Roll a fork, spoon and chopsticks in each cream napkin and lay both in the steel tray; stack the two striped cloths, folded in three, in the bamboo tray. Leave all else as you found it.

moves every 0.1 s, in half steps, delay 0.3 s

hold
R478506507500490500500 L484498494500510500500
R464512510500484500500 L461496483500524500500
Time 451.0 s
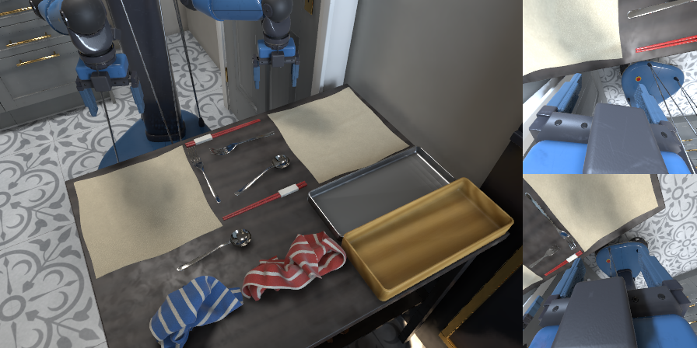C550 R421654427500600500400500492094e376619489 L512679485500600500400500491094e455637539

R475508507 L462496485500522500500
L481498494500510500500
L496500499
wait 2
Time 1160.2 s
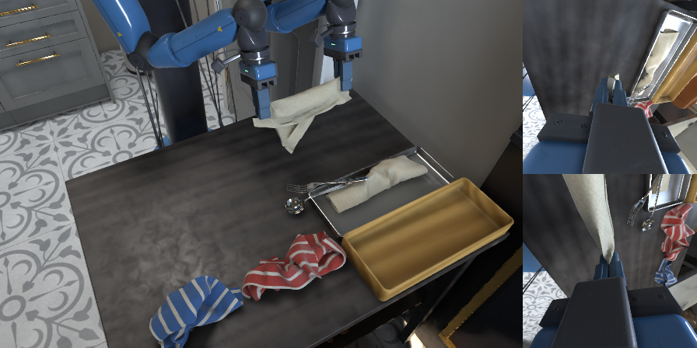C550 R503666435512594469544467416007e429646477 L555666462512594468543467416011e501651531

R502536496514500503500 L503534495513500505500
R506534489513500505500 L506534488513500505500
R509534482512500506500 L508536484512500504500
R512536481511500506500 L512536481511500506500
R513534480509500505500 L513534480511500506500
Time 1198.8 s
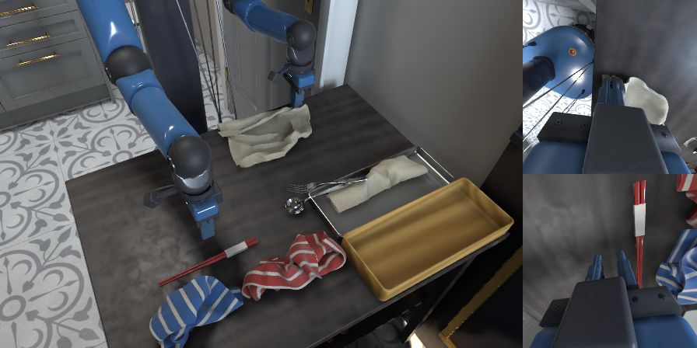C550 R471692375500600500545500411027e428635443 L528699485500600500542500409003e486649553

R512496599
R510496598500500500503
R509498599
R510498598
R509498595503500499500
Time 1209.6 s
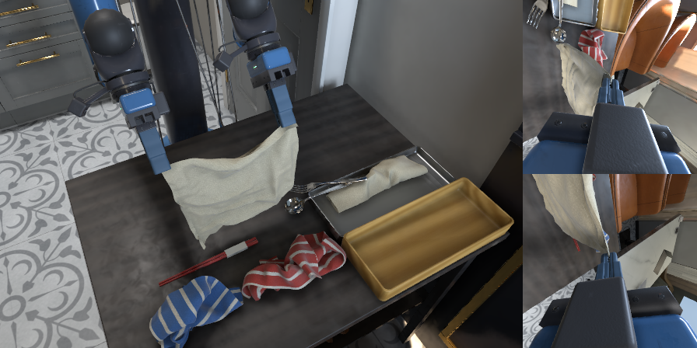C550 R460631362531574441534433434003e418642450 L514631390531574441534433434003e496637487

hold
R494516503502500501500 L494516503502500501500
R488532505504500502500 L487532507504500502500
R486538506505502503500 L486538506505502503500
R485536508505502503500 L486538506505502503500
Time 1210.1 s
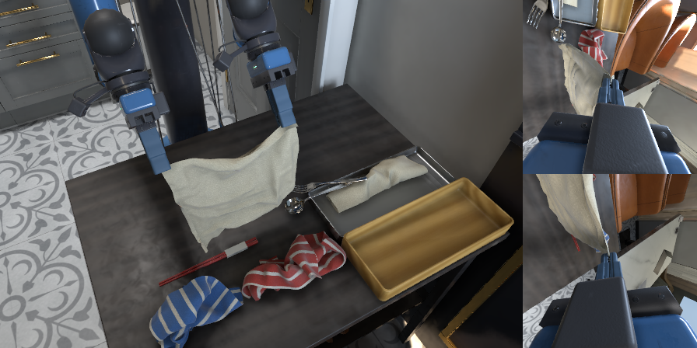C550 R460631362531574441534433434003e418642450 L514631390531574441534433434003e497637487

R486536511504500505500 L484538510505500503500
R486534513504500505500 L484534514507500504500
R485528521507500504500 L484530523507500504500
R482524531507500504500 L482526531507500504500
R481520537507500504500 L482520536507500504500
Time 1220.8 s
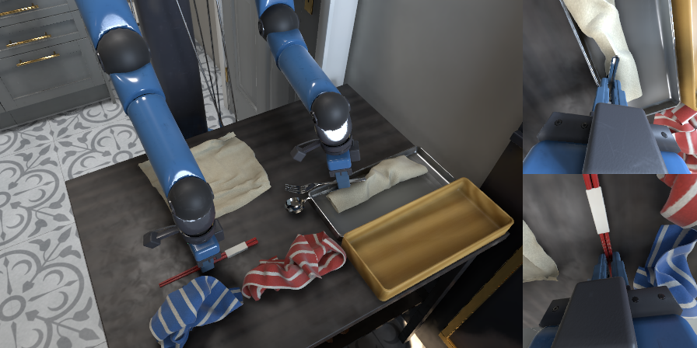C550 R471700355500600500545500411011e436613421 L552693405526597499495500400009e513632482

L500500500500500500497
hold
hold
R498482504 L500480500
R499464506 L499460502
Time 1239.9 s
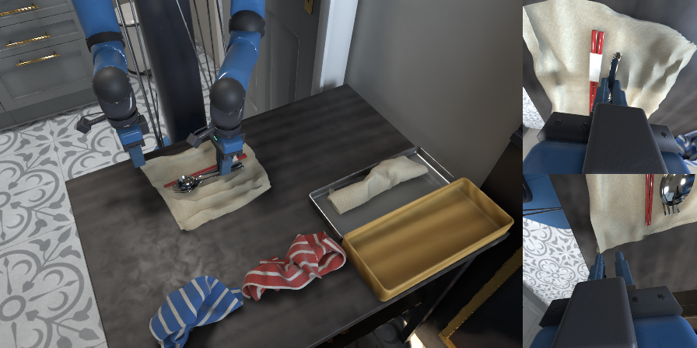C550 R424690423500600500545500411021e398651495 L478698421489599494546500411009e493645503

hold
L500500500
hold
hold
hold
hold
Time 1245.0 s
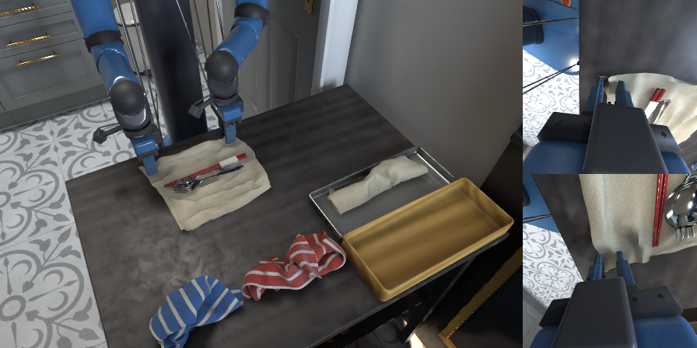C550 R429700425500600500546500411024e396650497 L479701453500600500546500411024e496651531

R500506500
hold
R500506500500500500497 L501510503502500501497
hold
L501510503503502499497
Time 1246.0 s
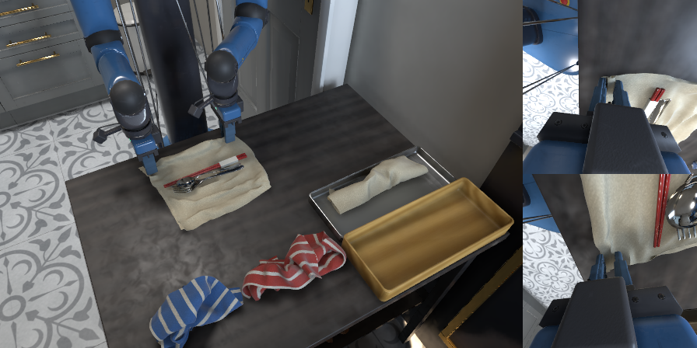C550 R429701425500600500546500411019e396650497 L479701453500600500545500411016e496651531

L501510503503500499503
R501506498500500500497
R501506498500500500491
R501506498500500500491
R501506498500502500491 L502510501502500501497
hold
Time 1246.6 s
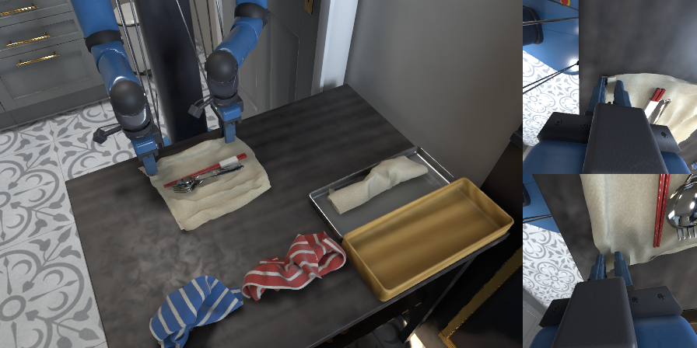C550 R429701425500600500546500411019e396650497 L479701453500600500546500411019e496651531

R499506497500500500509
L502510501501500498496
hold
L501512503502500501503
R500506500
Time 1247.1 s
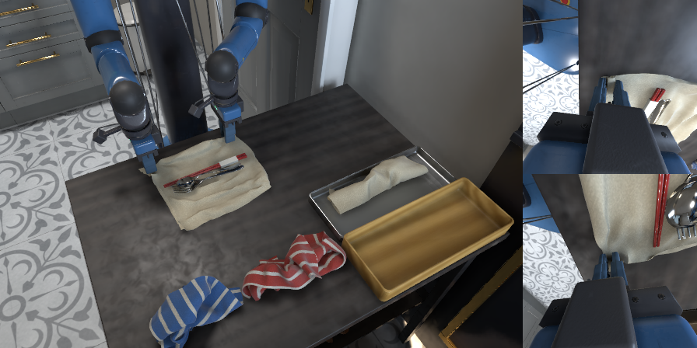C550 R429701425500600501546501411009e396650497 L479701453500600500546500411015e496651531

L501510503
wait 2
R500506500500500500497 L501510503503500499497
hold
R499508502
hold
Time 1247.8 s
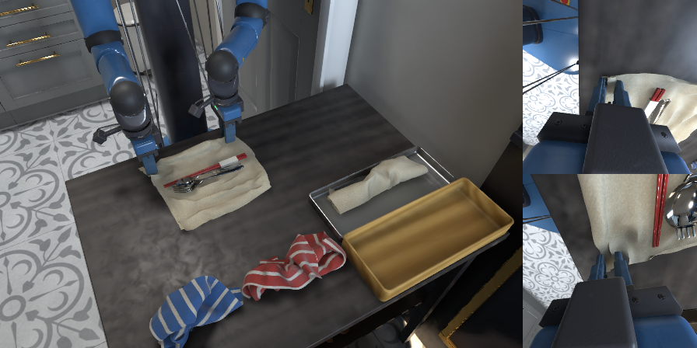C550 R429701425500600500546500411018e396650496 L479701453499600500546500411018e496651531

R500506500 L501512503502500501497
R501506498500500500497
L501510503503500499497
hold
R501500498 L501500498500500500500
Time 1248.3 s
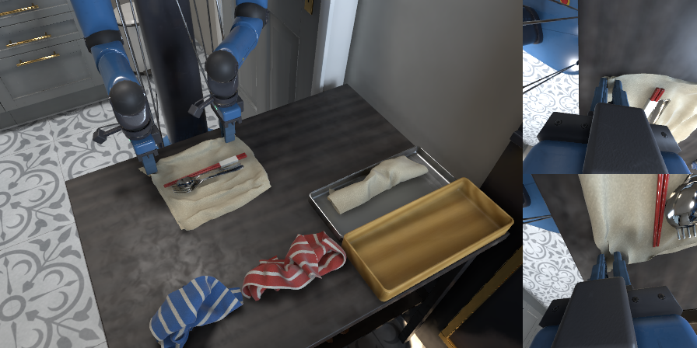C550 R429701425500600500546500411015e396650497 L479701453499600500546500411013e496651531

hold
hold
hold
hold
hold
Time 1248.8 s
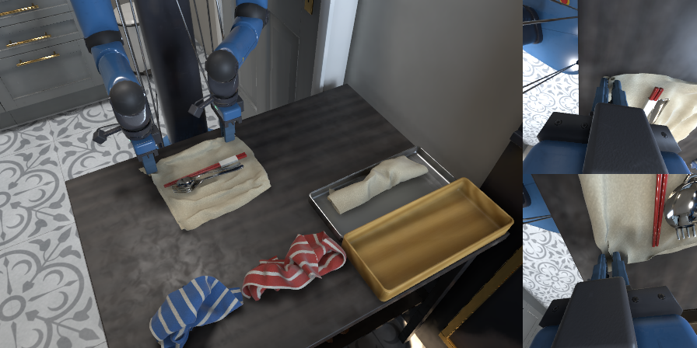C550 R429700425500600500546500411013e396650497 L479700453500600500546500411010e496651531

R500504500 L500504500
L500508500
R500506500 L500510500
R500506500500500500497 L500510500500500500497
R500508500 L500510500502500501507
hold
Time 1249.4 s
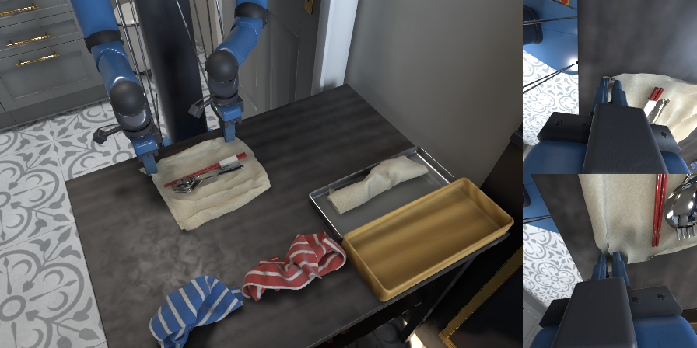C550 R429700425500600500546500411012e396650497 L479701453500600499546500411010e496651531

R500508500502500501497
L500510500501500498507
R501506498500500500504 L500510500501500498507
hold
hold
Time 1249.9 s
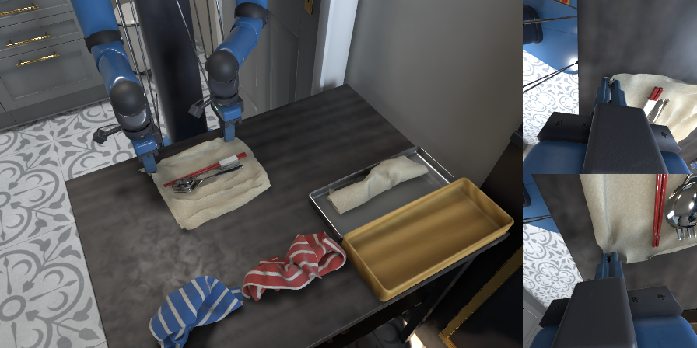C550 R429701425500600501546501411005e396650496 L479701453499600499546500411008e496651531

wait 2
R498508499
L500508500
hold
R500506500 L500510500
hold
R498508499
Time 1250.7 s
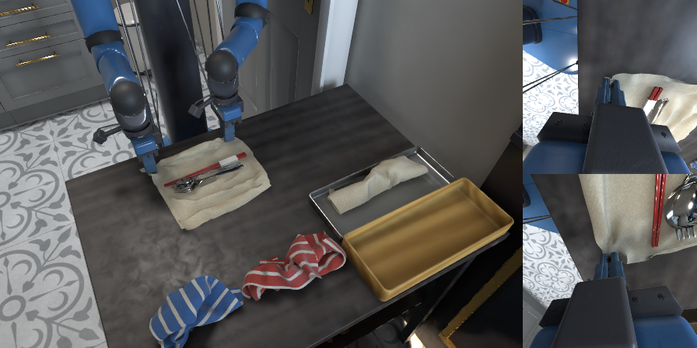C550 R430701425500600500546500411007e396650496 L479701453500600499546500411006e496651531

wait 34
R500506500500500500497 L500508500502500501507
hold
R498508499 L500510500
R498508499502500501507
R500508500502500501497
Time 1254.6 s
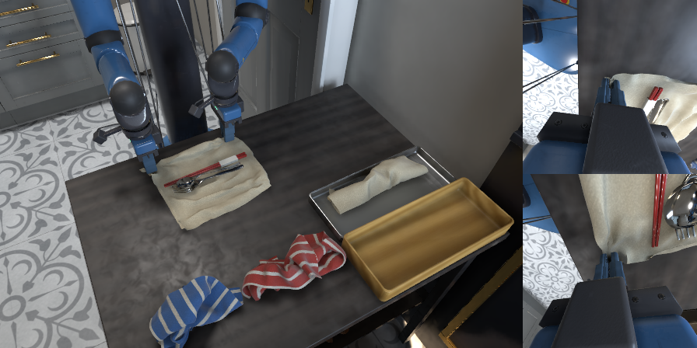C550 R430701425500600500546500411007e396650496 L479701453499600499546500411006e496651531

hold
hold
R498508499500500500507
hold
hold
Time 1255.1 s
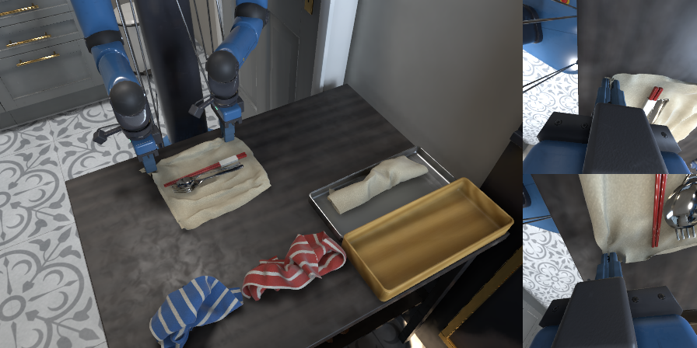C550 R430700425500600501546500411002e396650496 L479701453499600499546500411006e496651531

hold
hold
hold
R500498500 L500500500501500498500
R501490498 L503492499
R503484495499500502500 L502484496501500498507
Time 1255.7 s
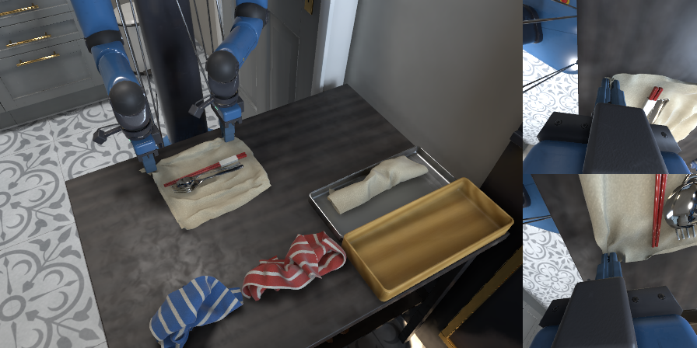C550 R430700425500600500546500411002e396650496 L479701453499600499546500411006e496651531

R503480495499500502507 L503478495501500498507
R503478495 L505476491
R504480493 L507476490
R506484489 L508478488
R506486492 L508480488
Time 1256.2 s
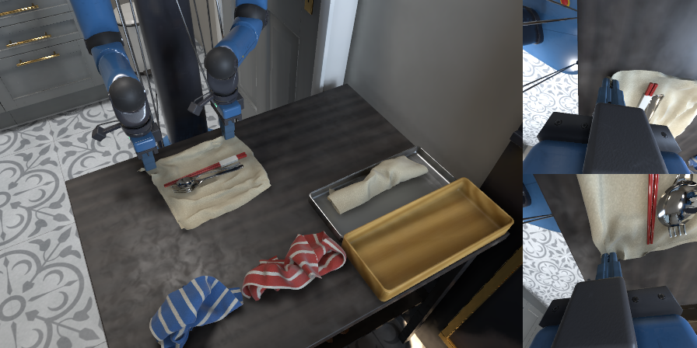C550 R430697424499600500546500411002e397651495 L479697452500600500546500411003e495651530

R505490496 L506486492
R502494496 L504494497
L500498500
hold
hold
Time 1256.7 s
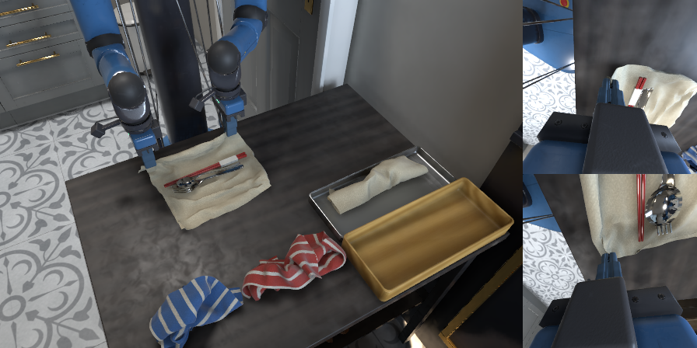C550 R431693422499600500546500411001e398651493 L481692449500600500546500411003e495651526

hold
R506490489 L506488488
R513480480500502500500 L513476475
R515476476 L516472470500502500500
R515478476501500498500 L517476471
R514484473 L518480469
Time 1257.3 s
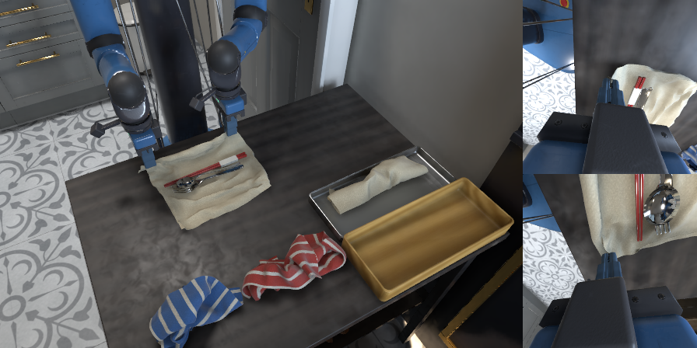C550 R432692421499600500546500411001e399651491 L482691449500600500546500411003e495650525

R515488472 L517486468
R515492472 L517492466
R515496472 L518496464
R516500470 L521502464
R517504468 L519506463
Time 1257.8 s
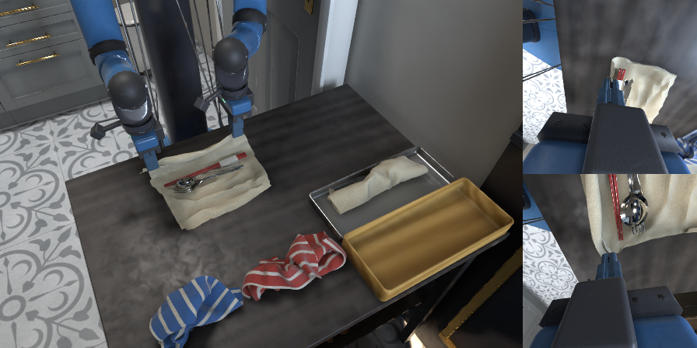C550 R436687414500600501545500411001e403651482 L486685440500600500545500411003e494649516

R516510470 L518510464
R516512470 L519514467
R514514473 L516518470
R512516477 L514522473
R508518480 L512524477
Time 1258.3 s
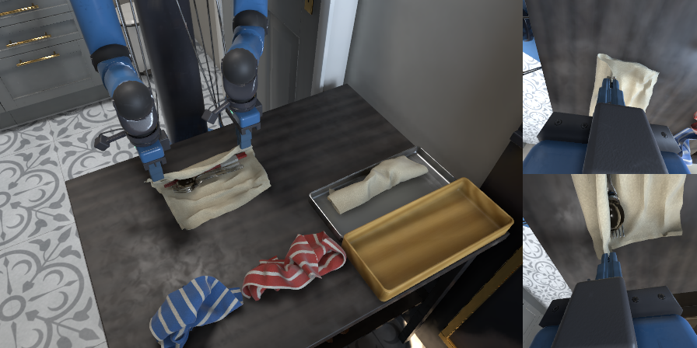C550 R440687405500600501545501411001e407650474 L492686430500600500545500411003e495646507

R507518481 L510522480
R506518488 L508520484
R505514491 L506518489
R503512495 L504516493
R502512496 L503514495
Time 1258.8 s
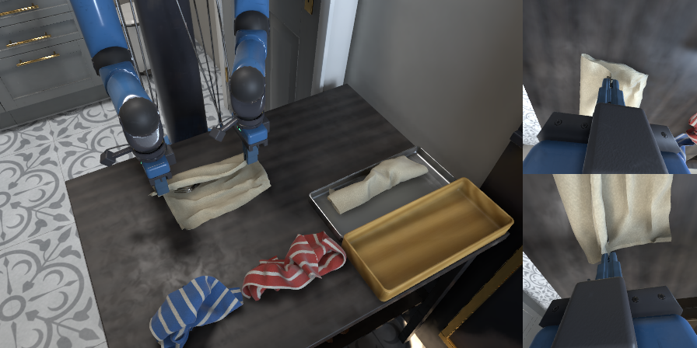C550 R443692399500600501545501411001e409649469 L496692423500600500545500411003e496644502

R502510496 L502514496
R502508496 L502512496
R501506498 L502508496
L501504498
R500502500
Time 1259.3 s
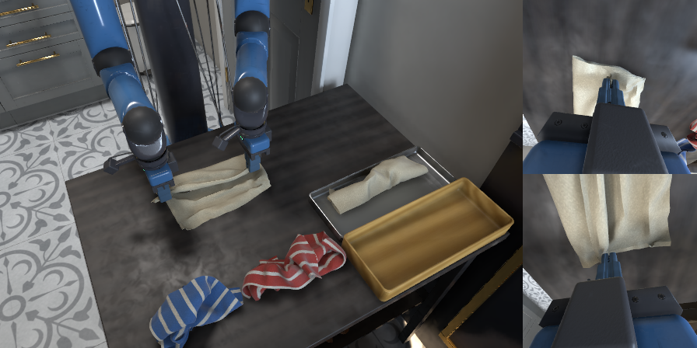C550 R444696397500600500545500411001e410649468 L497696421500600500545500411003e497644500

hold
hold
hold
R501504498 L501504498
R502508496497500501514 L501510498499498502512
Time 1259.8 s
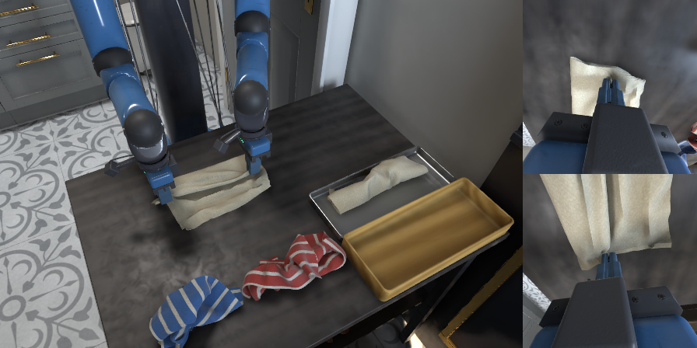C550 R444697397500600500545500411001e410649468 L497698420500600500545500411003e497644500

R502506496
L500502500
R500500500
hold
hold
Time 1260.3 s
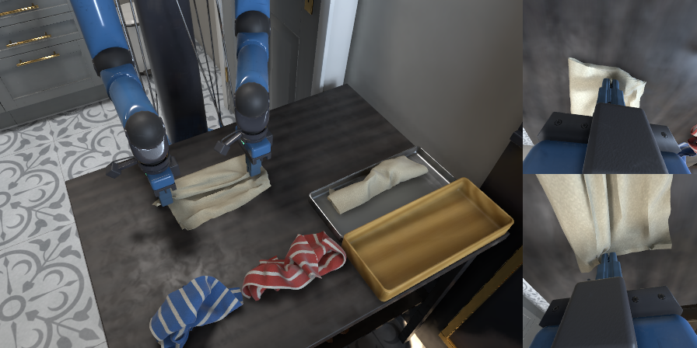C550 R444698396500600499545500411001e410649468 L497699420500600500546500411003e497644500

hold
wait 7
R500484500 L500484500
R501470498 L501470498
R505466496503498499500 L503466495
R509470491503498499504 L506468489502502501508
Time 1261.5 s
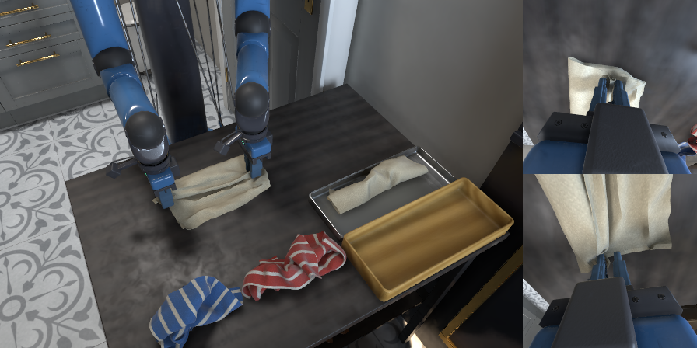C550 R444698396500600499545500411015e410649468 L497699420500600500546500411015e497644500

R517478480 L510478480
R526486471500500500508 L512490472
R533494463 L512504472
R534500461 L511512474
R531508466 L510516480
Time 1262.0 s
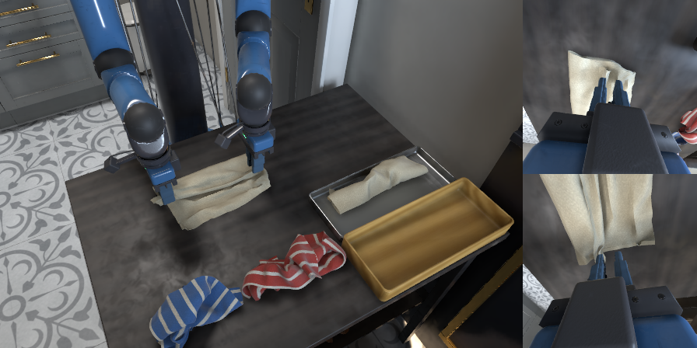C550 R447690393500600500546500411023e412648464 L499691416499600500545501411015e497642496

R526516471 L507516486
R522520475 L505514491
R518518478 L503506495
R512512486
R506506492 L500500500
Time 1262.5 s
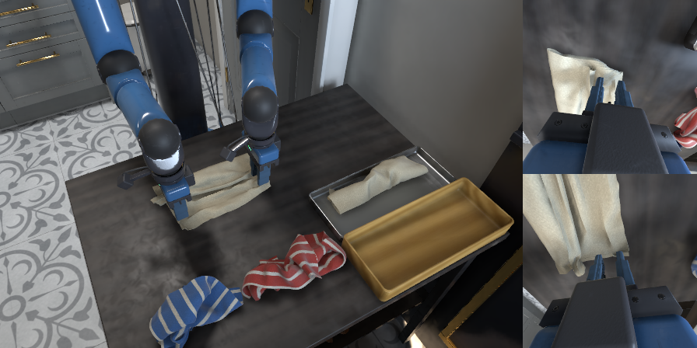C550 R456693383500600500546500411023e418643454 L501695411499600501545501411023e498639491

R504502497
hold
hold
hold
R500506500 L501504498
R500510500 L502510496499498497500
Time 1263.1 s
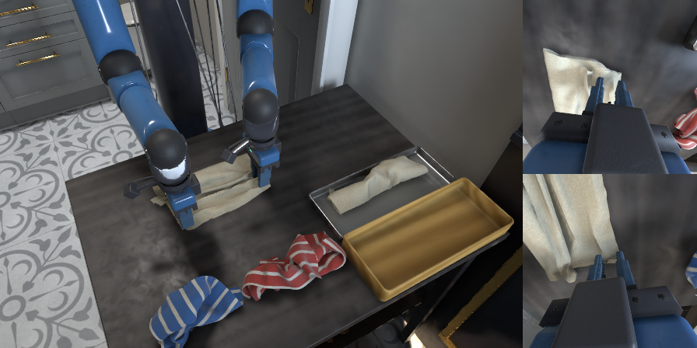C550 R458695381500600500546500411023e420642451 L501695410499600500545501411023e499639490

R500512500 L500512496
R500512500 L499512497
R500512500500502500500 L501512498
R499510502 L501510498
R500506500 L501506498
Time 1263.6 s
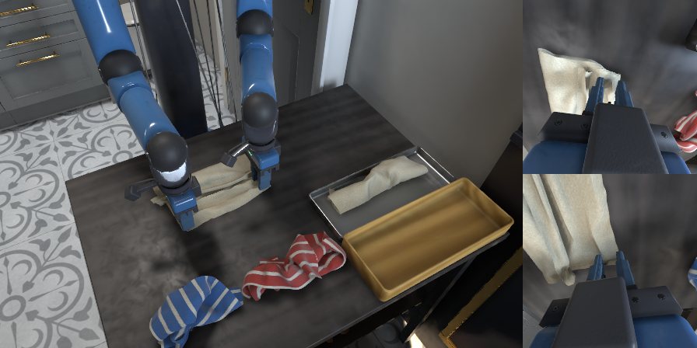C550 R458697381500600500546500411023e420642451 L502697410500600500546500411023e498638490

R500504500
L500502500
hold
hold
hold
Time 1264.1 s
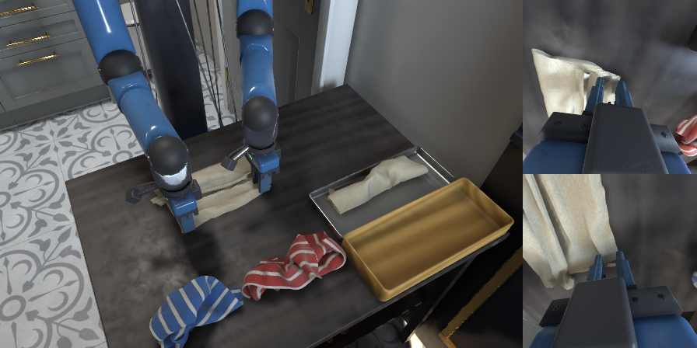C550 R458700381500600500545500411023e420642451 L502699409500600500546500411023e498638489

R500500500 L500502500
R500502500 L500506500
R500504500 L500508500
R500504500 L500508500
L499510502
R500504500
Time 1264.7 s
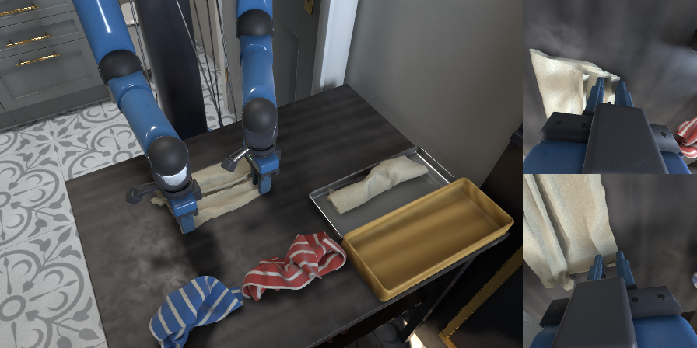C550 R458700381500600500545500411023e420642451 L502701409500600500546500411023e498638489

R500506500500500500497 L500510500500500500497
hold
R500506500 L499512502
R500508500 L501512503500500500497
L502510501
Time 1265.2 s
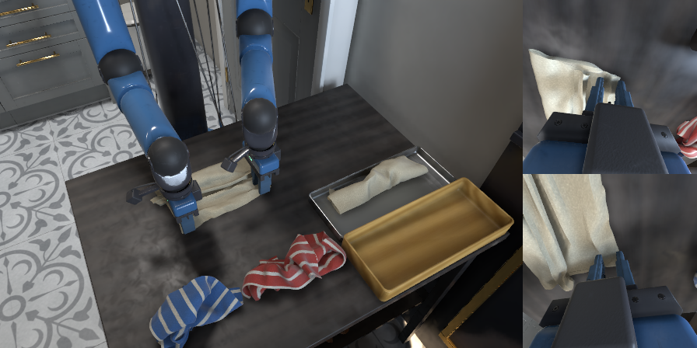C550 R458701381500600500545500411023e420642451 L502701409501600500546500411023e498638488

R501508498500500500497
L500512500
hold
hold
L502510501
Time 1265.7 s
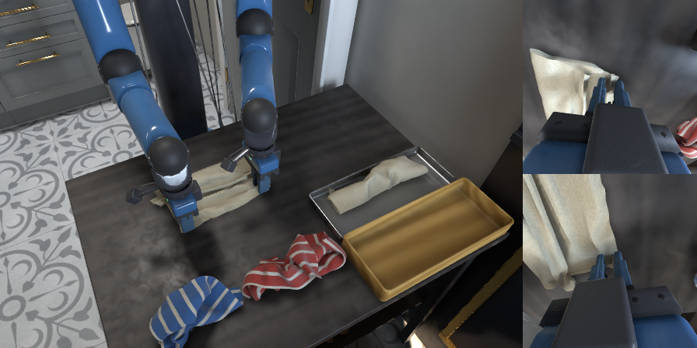C550 R458701381500600500545500411018e420642451 L502701409501600500546499411018e498638488

hold
L500512500
hold
hold
hold
hold
L502510501
hold
L502512501
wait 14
R500510500
hold
R501508498
hold
hold
hold
hold
hold
hold
hold
hold
hold
hold
R500510500
hold
R501508498
hold
R501508498500500500497 L502512501500500500497
hold
R500510500
hold
R501508498
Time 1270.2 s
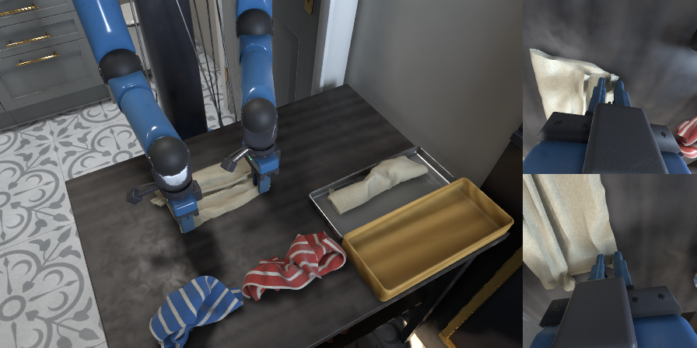C550 R458701381500600500545500411018e420642451 L502701409501600500546499411018e498638489

R501508498500500500497
L500512500502500501497
hold
R501510498 L502512501500500500497
hold
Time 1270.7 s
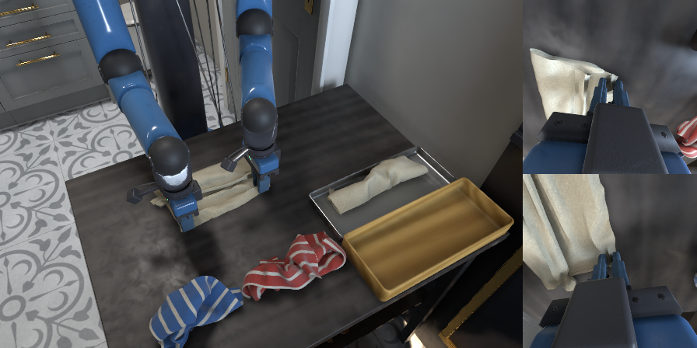C550 R458701381499600500545500411012e420642451 L502701409501600500546499411013e498638489

R500508500501498498497
R501508498501498498494
L502512501502500501497
R500510500500500500505 L502512501502500501507
R500508500
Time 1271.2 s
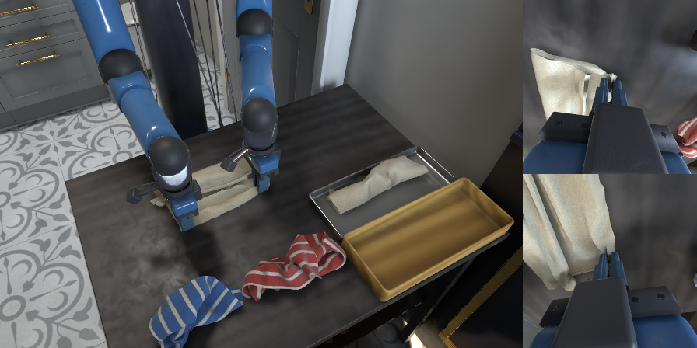C550 R458701381500600500545500411008e420642451 L502701409501600500546499411011e498638489

hold
R500510500502500501497 L500512500500500500497
hold
R500508500
R500508500501500498507 L501512503500500500507
